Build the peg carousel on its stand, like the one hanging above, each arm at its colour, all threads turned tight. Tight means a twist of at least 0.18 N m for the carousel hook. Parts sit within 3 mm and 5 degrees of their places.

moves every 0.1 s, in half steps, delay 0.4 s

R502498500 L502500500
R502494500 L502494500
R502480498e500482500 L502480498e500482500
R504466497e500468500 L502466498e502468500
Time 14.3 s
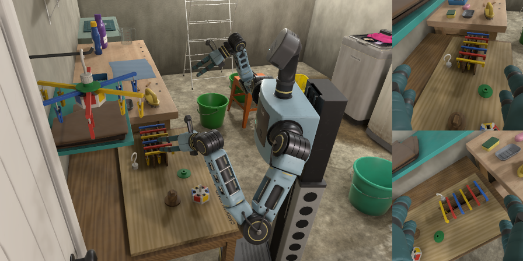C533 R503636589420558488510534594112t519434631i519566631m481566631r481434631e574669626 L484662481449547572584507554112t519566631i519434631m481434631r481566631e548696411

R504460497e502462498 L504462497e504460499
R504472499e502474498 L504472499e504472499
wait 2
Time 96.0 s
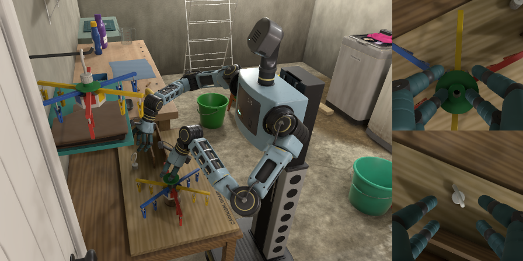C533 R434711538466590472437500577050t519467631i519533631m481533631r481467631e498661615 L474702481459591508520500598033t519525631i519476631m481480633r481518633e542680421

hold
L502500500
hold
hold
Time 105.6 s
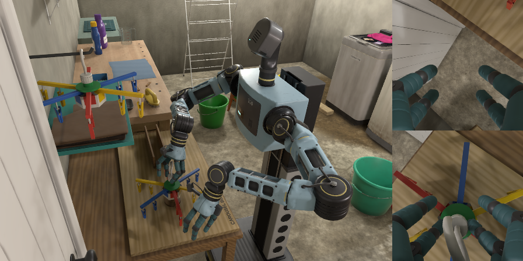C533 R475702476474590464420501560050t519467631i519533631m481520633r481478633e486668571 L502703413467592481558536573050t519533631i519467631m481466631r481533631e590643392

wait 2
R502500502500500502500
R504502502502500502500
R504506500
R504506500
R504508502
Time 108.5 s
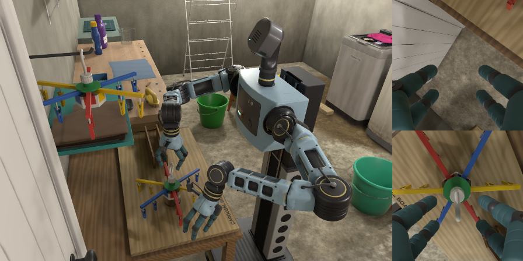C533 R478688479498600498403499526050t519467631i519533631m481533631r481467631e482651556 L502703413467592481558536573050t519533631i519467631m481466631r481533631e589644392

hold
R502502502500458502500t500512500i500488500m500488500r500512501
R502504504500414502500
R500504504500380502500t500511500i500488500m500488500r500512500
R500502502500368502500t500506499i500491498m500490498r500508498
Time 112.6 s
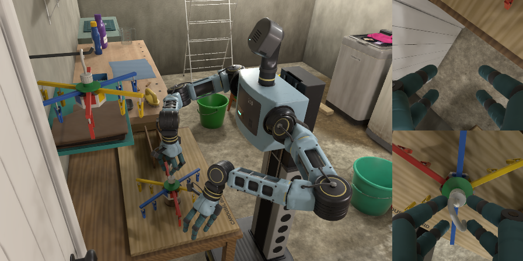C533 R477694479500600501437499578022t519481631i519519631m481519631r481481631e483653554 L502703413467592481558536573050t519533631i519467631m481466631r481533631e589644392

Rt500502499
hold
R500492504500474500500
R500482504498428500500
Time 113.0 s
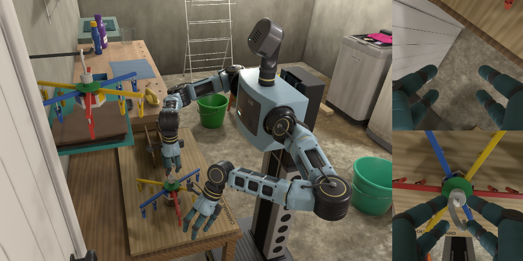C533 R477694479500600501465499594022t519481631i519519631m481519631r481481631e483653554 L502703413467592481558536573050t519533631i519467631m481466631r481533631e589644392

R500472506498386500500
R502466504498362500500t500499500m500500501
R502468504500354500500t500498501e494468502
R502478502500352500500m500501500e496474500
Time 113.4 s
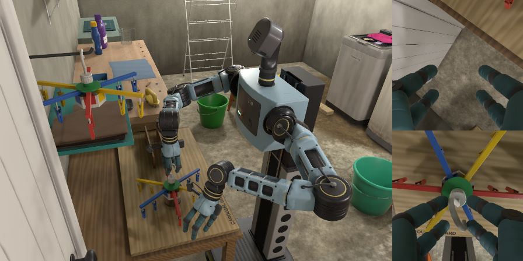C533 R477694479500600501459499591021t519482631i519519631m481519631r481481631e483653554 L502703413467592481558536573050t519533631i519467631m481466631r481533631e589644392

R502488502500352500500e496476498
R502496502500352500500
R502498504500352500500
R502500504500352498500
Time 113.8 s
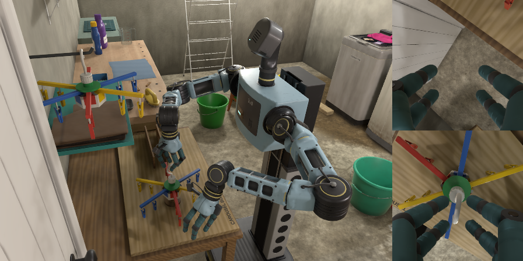C533 R477689480500600500411500546021t519482631i519519631m481518631r481481631e482649555 L502703414467592481558536573050t519533631i519467631m481466631r481533631e589644392

R500498504500352500500
R500498502500352500500
R502498502500350500500e498484498
R502500502500350500500
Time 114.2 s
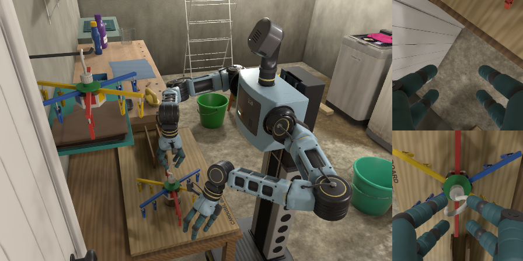C533 R477688480500600500407500462022t519481631i519519631m481519631r481481631e481646555 L502703413467592481558536573050t519533631i519467631m481466631r481533631e589644392

R502500502500352500500
R502498502500352500500
R502498502500352500500
R502498502500352500500
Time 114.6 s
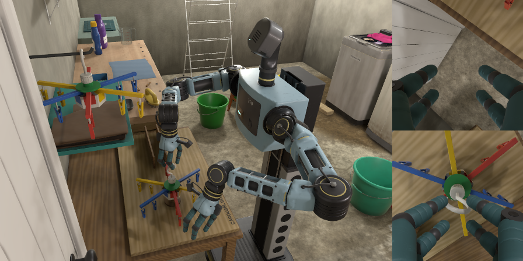C533 R477688480500600500469500405022t519481631i519519631m481519631r481481631e481645555 L502703414467592481558536573050t519533631i519467631m481466631r481533631e589644392

R502500502500352500500e500490500
R502500504500352500500
R502500504500350500500
R502498504500350500500
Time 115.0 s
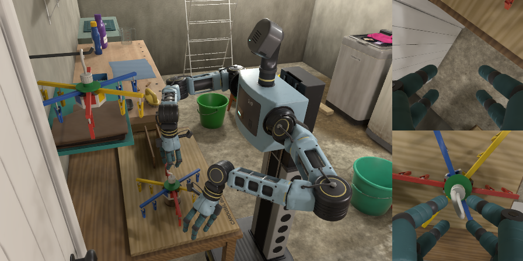C533 R477688480500600500552500415022t519481631i519519631m481519631r481481631e481644556 L502703413467592481558536573050t519533631i519467631m481466631r481533631e589644392

R502504502500352500500
R502516502500352500500e500498500
R502528502500404500500
R502534502500494502500
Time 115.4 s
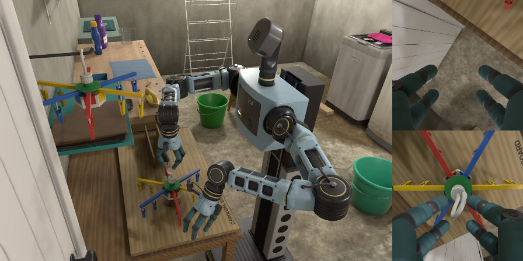C533 R477688480500600500599500484022t519481631i519519631m481519631r481481631e481642556 L502703413467592481558536573050t519533631i519467631m481466631r481533631e589643392

R502528504500580502500
R502518502498630502500
R502506502498646500500
R502502502498648500500e502510500
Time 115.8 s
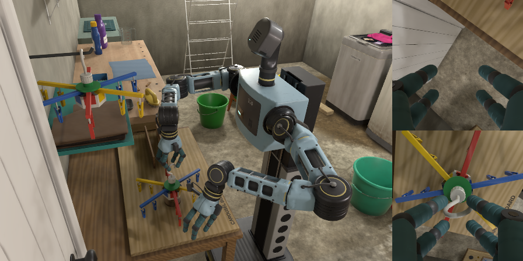C533 R477690480500600501580499561022t519481631i519519631m481519631r481481631e481642556 L502703413467592481558536573050t519533631i519467631m481466631r481533631e589644392

R502500504500648500500
R500500502500648500500i500501500
R500500502500650500500e502508498
R502500502500650500500r500499500
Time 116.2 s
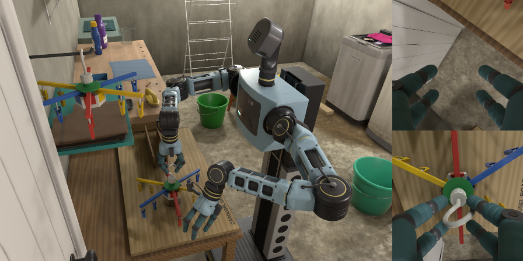C533 R477694480500600500600500508022t519481631i519519631m481519631r481481631e481645556 L502703413467592481558536573050t519533631i519467631m481466631r481533631e589644392

R502500502500650500500
R502500502500648500500
R500500502500648500500e502510500
R502500504500650500500
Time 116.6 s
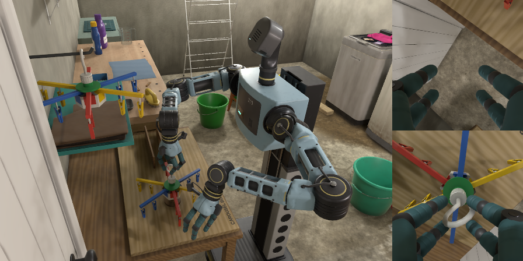C533 R477694480500600500571500430022t519481631i519519631m481519631r481481631e481647556 L502703414467592481558536573050t519533631i519467631m481466631r481533631e589643392

R500500504500650500500
R502500502500650500500i500501500
R502500502500648502500e502508498
R502500502500648502500r500500501
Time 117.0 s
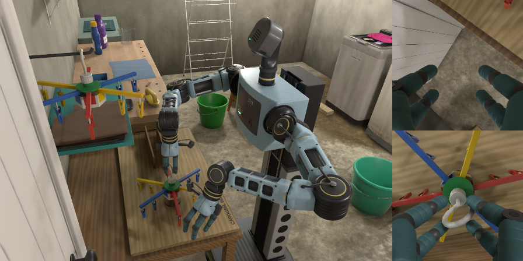C533 R477694480500600500493500400022t519481631i519519631m481519631r481481631e482649555 L502703413467592481558536573050t519533631i519467631m481466631r481533631e589643392

R500498504500648502500
R500498504498650500500
R502500504498650500500
R502500502500650500500
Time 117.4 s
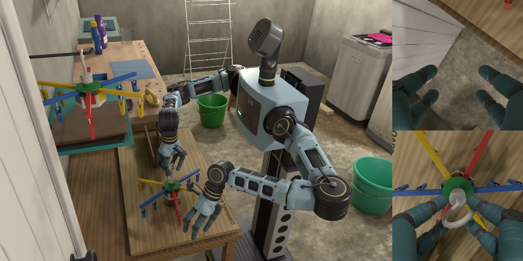C533 R477694480501600500419501441022t519481631i519519631m481519631r481480631e482651555 L502703413467592481558536573050t519533631i519467631m481466631r481533631e589644392

R502500502500650500500e507516492
R502500502500650500500r500501499
R502500502500622502500
R502500502500576502500r500502499
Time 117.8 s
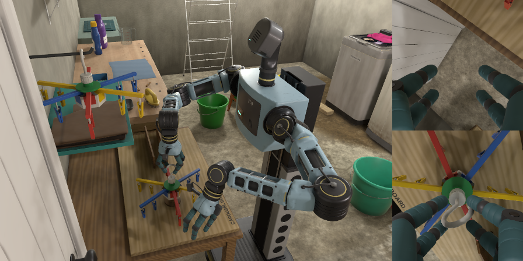C533 R477694480500600500403500524022t519481631i519519631m481519631r481480632e483654555 L502703413467592481558536573050t519533631i519467631m481466631r481533631e589644392

hold
R502498502500510500500
hold
hold
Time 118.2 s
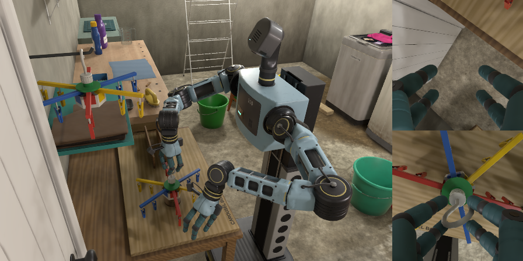C533 R477694480500600500453500588023t519481631i519519631m481519631r481480631e484657554 L502703413467592481558536573050t519533631i519467631m481466631r481533631e589644392

R500488504500452500500
R502476504500404500500e486454503
R500466504500368500500e484442505
R502466504500358500500i500499500r500499500e488450503
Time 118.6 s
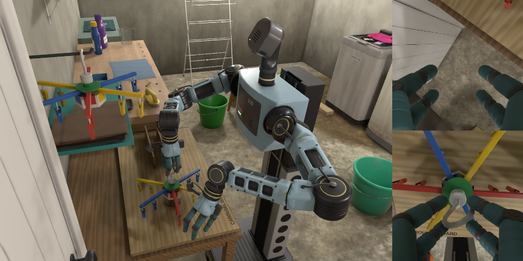C533 R477694479500600500467500594023t519481631i519520631m481519631r481481631e484657554 L502703413467592481558536573050t519533631i519467631m481466631r481533631e589644392

R502474502500356500500r500499500e494468500
R502484502500354500500e496476500
R502492502500354500500
R500496504500352498500
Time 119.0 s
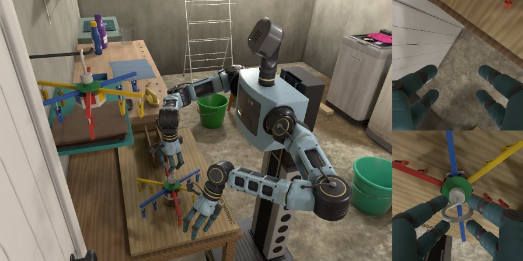C533 R477692480500600500431500572023t519481631i519520631m481519631r481482631e483652555 L502703414467592481558536573050t519533631i519467631m481466631r481533631e589644392

R502498504500352498500
R502500502500354500500
R502500502500354500500
R502500502500354500500e498484500
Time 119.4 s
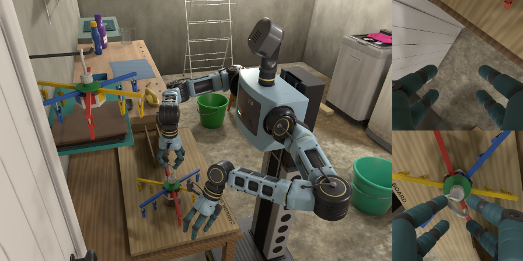C533 R477688480499600500400499497022t519481631i519519631m481519631r481481631e482647555 L502703413467592481558536573050t519533631i519467631m481466631r481533631e589644392

R502498502500354500500
R502498502500354500500
R502498502500352500500
R502500502500352500500
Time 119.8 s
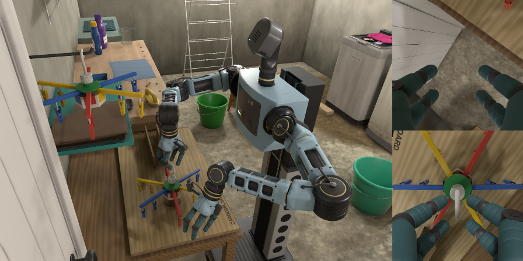C533 R477688480500600500437500422022t519481631i519519631m481519631r481481631e481646555 L502703414467592481558536573050t519533631i519467631m481466631r481533631e589644392

R502500502500352500500
R502500504500354500500
R502498504500354500500e500490502
R502498504500354500500
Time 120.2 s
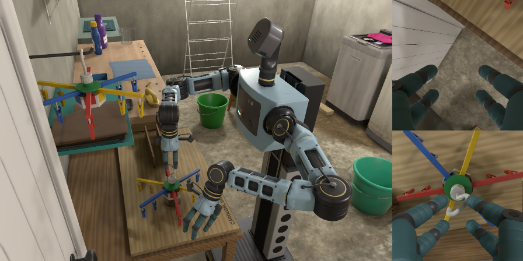C533 R477688480500600500517500401022t519481631i519519631m481519631r481481631e481644556 L502703413467592481558536573050t519533631i519467631m481466631r481533631e589644392

R500498502500354500500
R500502502500354500500
R502510502500354500500
R502522502500368500500
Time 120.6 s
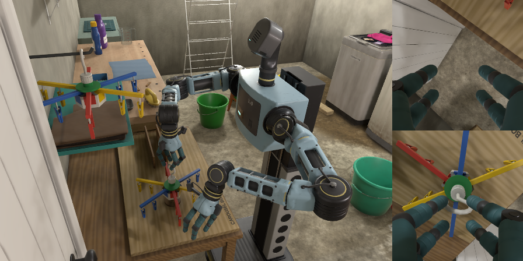C533 R477688480500600500586500448022t519481631i519519631m481519631r481481631e481644556 L502703413467592481558536573050t519533631i519467631m481466631r481533631e589644392

R502530502500448500500e500506502
R502532502500540502500
R502524504500610502500
R502512502500638502500
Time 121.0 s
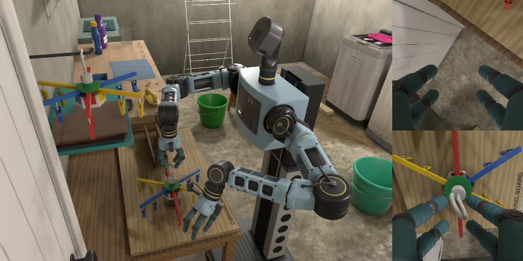C533 R477689480500600500595500530022t519481631i519519631m481519631r481481631e481643556 L502703414467592481558536573050t519533631i519467631m481466631r481533631e589643392

R502504504498646500500
R502500502498646500500m500499500
R500500502500648500500e502508498
R500500502500648500500
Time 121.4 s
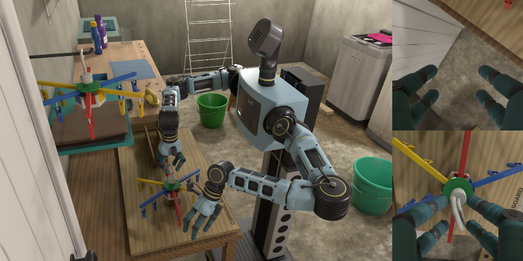C533 R477694480500600500595500532022t519481631i519519631m481519631r481481631e481644556 L502703413467592481558536573050t519533631i519467631m481466631r481533631e589644392

R502500502500648500500t500501499m500498500
R502500502500646500500
R502500502500646500500m500497500e502508498
R502500502500648500500
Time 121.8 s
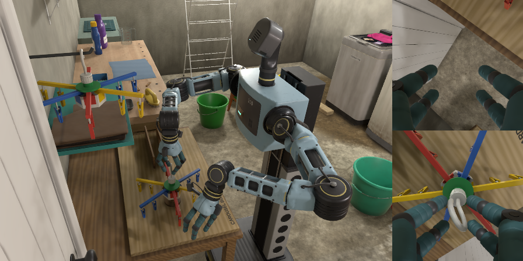C533 R477694480500600500587500450022t519480631i519519631m481520631r481481631e481647556 L502703414467592481558536573050t519533631i519467631m481466631r481533631e589644392

R502500504500648500500t500502500
R502500504500648500500
R500500504500648500500m500497499
R500500502500648502500e502508496
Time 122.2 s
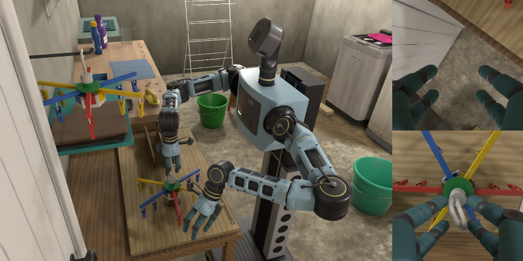C533 R477695480500600500509500400022t519480631i519519631m481520631r481481631e482648555 L502703413467592481558536573050t519533631i519467631m481466631r481533631e589644392

R502500502500648502500
R502500502500646502500
R502498504498646500500
R502498504498646500500
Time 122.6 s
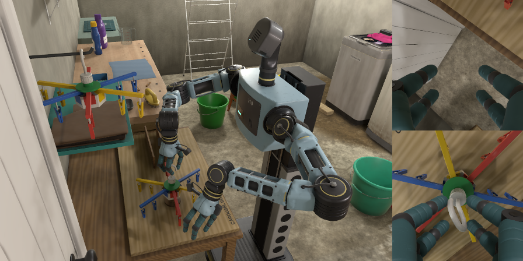C533 R477695480500600500438501421022t519481631i519519631m481520632r481481631e482651555 L502703413467592481558536573050t519533631i519467631m481466631r481533631e589644392

R500500504500648500500e504514496
R502500502500648500500e500498500
R502500502500648500500
R502498502500640502500t499502500e500498498
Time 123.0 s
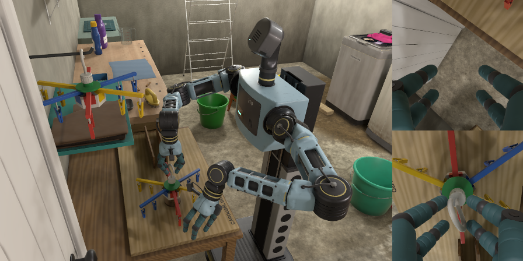C533 R477695480500600500400500495022t519481631i519519631m481519631r481481631e483653555 L502703413467592481558536573050t519533631i519467631m481466631r481533631e589644392

R502500504500600500500
R500498502500554500500
hold
Rt500502499
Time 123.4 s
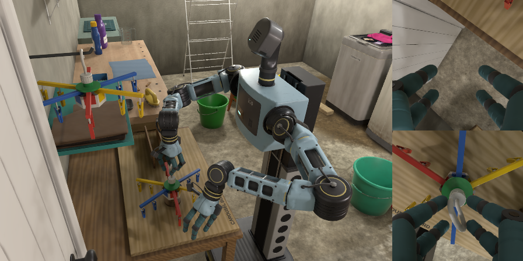C533 R477695480500600500439500579022t519481631i519519631m481519631r481481631e483654555 L502703413467592481558536573050t519533631i519467631m481466631r481533631e589644392

hold
Rt501502499
R502498504500492500500
R504488502500452502500
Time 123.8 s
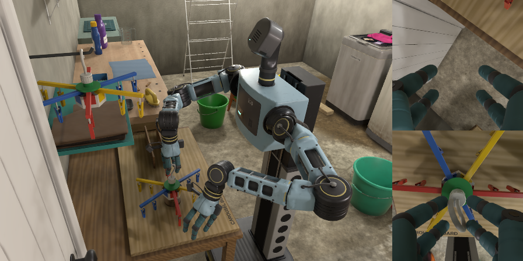C533 R477695480500600500468500595022t518481631i519519631m481519631r481481631e483654555 L502703413467592481558536573050t519533631i519467631m481466631r481533631e589644392

R504476502500406502500
R504466502500372502500t500501500m500499500
R502466502500358500500t500499500m500501500
R502476504500354500500m500502500e494470502
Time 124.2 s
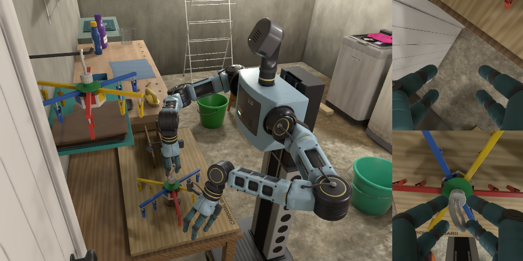C533 R477695480500600500468500595021t519482631i519519631m481519631r481481631e483654555 L502703413467592481558536573050t519533631i519467631m481466631r481533631e589644392

R502486504500352500500
R502494504500352500500
R502496502500352498500
R500498502500352500500
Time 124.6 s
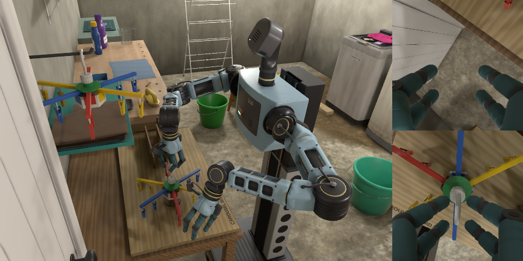C533 R477690479499600500413500549020t519482631i519519631m481518631r481481631e482650555 L502703413467592481558536573050t519533631i519467631m481466631r481533631e589644392

R500498502500352500500
R502500502500352500500e498486502
R502500502500352500500
R502500502500352500500
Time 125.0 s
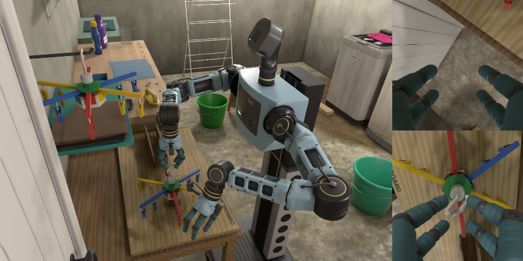C533 R478689480500600500403500476021t519482631i519519631m481519631r481481631e482647555 L502703414467592481558536573050t519533631i519467631m481466631r481533631e589643392

R502498502500352500500
R502498502500352500500
R502498504500352500500
R502498504500352500500e498486498
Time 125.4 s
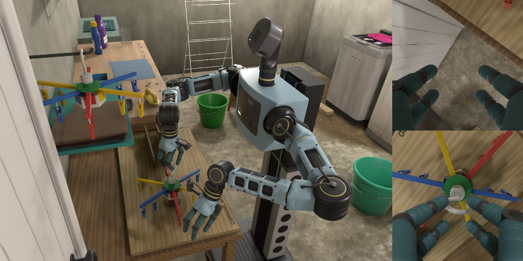C533 R477689480500600500455500411021t519482631i519519631m481519631r481481631e481646556 L502703413467592481558536573050t519533631i519467631m481466631r481533631e589644392

R502500502500352500500
R502500502500352500500
R502498502500352500500
R502498502500352500500
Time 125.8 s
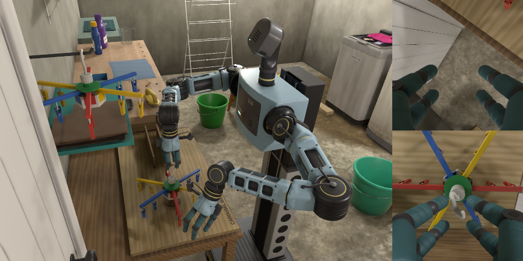C533 R477689480500600500548500412021t519482631i519519631m481519631r481481631e481644556 L502703413467592481558536573050t519533631i519467631m481466631r481533631e589644392

R502500502500352500500e500488496
R502510502500354500500
R502522504500368500500
R502532504500448502500
